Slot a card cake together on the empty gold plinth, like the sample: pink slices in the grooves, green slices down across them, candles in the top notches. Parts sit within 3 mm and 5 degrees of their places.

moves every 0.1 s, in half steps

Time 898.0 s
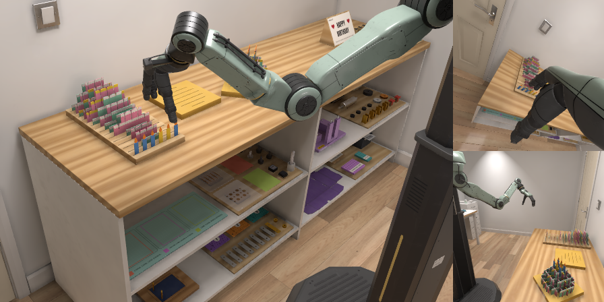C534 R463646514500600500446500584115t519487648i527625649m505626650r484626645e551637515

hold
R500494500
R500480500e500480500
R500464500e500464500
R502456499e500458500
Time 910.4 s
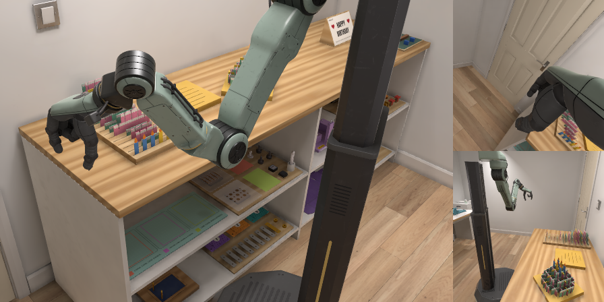C534 R424644455482598502413483546039t520512649i520588650m508552590r486549580e504654484

R510522604504510502500t500512500i501489500
R514524602504510499500t500511500i501488500
R515526601503512498500t500511500i501488500
R518526601503512498500t500510500i501493500
R521528599502512496500t500511500i500495500
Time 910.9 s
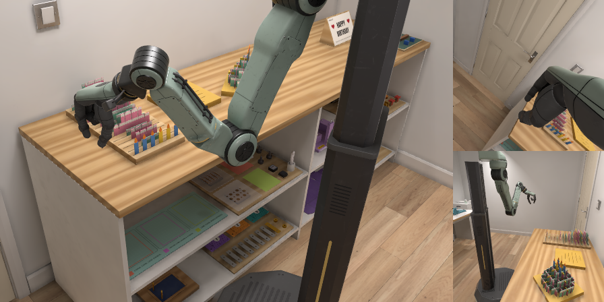C534 R428651484483598505418483554015t520528649i521573650m508552590r486549580e511663500

R523530598504512495500t500511500i500497500
R523530598503512493500t500511500
R528532597503514493500t500503499i501496499
R529532596503514493500t501513496i503485495m500500497r500500498
R523530598502512496500t500501500i500501500m501500500r500499500
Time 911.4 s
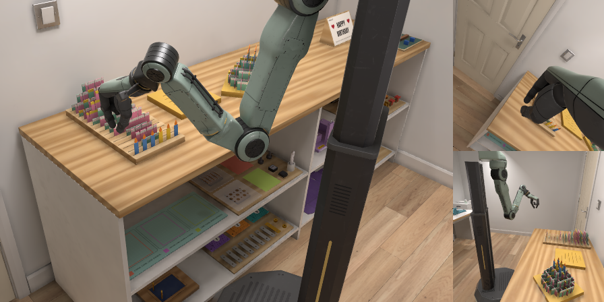C534 R435659511489599508424487563000t520543647i523562648m508553588r486549579e520669514

R515526601502510499500t499501501i499504501m500500501
R511522601502510503500t499498502m500500502r500500501
R509522603502510503500t500505499i500494499m499500500r500501499
R509522603504510502500t502517494i503482493m500500496r500500497
R509522603505510504500t500501500i500502500m500500499r500500501
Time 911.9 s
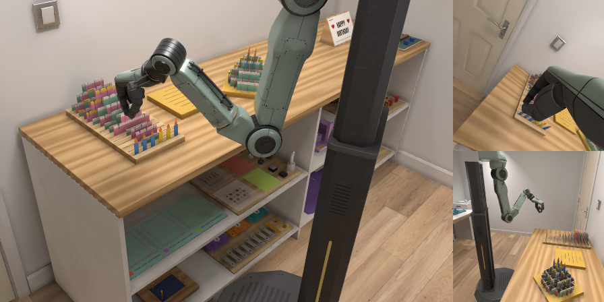C534 R438666540489599510430485570000t520547647i523561648m508553588r486548578e531672523

R509522603503508505500i499508502m500500501r500500501
R509522603503508505500r500500502
R509522603505510504500
R508522604505510504500
R508522604503510505500
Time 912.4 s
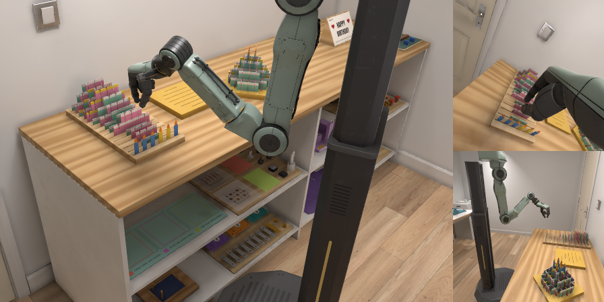C534 R441672569486598513437481575000t519543648i522570650m508553590r486548580e538673527

R509524603503510505500t500499500
R509526603504508502500
R509532598504508502500
R505544579504508502500
R503554554504506502500
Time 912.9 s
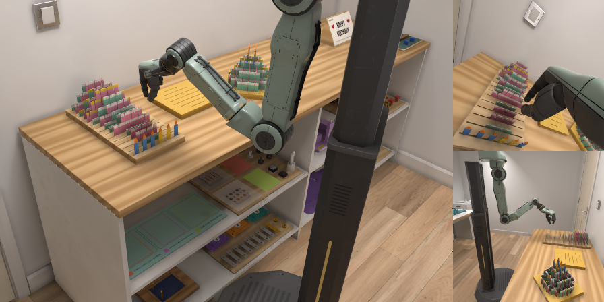C534 R443682594485598515443479579000t519542648i522570650m508553590r486548580e539673529

R502548528
R500538507
R497520499501500502500
hold
hold
hold
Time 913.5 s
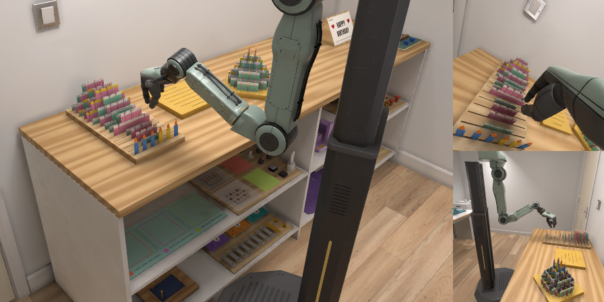C534 R443688596485598516444478580000t519542648i522570650m508553590r486548580e542673527

hold
hold
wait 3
R499520498
R499540498
R497560499
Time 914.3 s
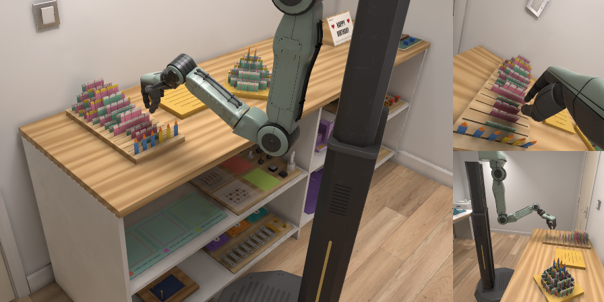C534 R443694596485598516444478580000t519542648i522570650m508553590r486548580e543673526

R497572499501502502500
R496574498
R499566498
R500550500
R500532500
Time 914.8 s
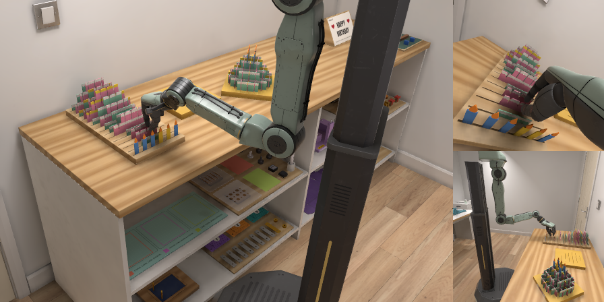C534 R442712596485597517444478580000t519542648i522570650m508553590r486548580e547673525

R500516500
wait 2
Rt500501500i500499500
Rt500504500i500495500
hold
Rt500504500i500495500
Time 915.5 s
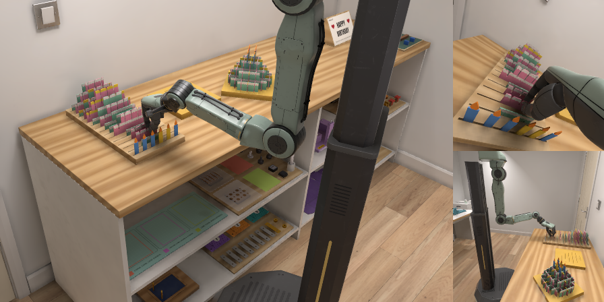C534 R442713596484597517444477580000t519545648i522567650m508553590r486548580e547673524

Rt500504500i501495500
Rt500504500
Rt501504499i501494498m500500499r500500499
Rt501509496i502489495m500500496r500500497
R500500500t502514494i503485493r500500496
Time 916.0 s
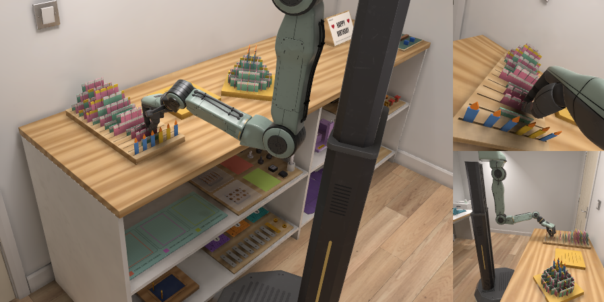C534 R442713596484597517444477580000t520547649i522563650m508553588r486548579e547673524

R500492500i502486494m500500496
R500482500499500498500t502514495m500500496r500500496
R498476501495500496500
R497470502494500495500m500500496r500500497
R497458502492500491500m500500496r500501497
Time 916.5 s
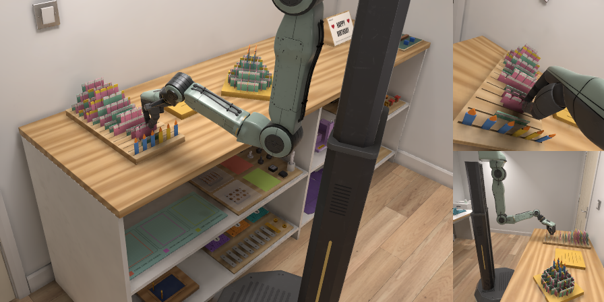C534 R442708596487598514444481581000t519548648i522563650m508553582r486548573e544673526

R498448501490500490500
R498450501493500493500m500500497r500501497
R500462500m500500497r500501497
R500480500
R500494500m500501498r500501498
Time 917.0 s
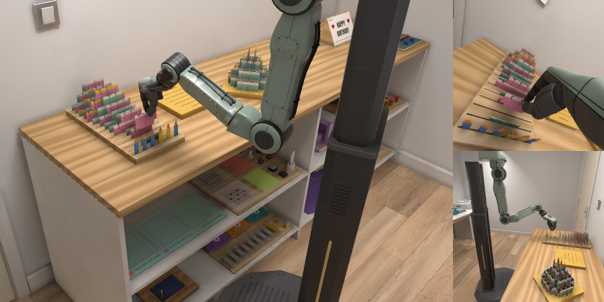C534 R442697596492599509443488581000t519548648i522563650m508553577r486550569e538673529

hold
hold
R503496522
R505492547502500499500
R507490570503500498500
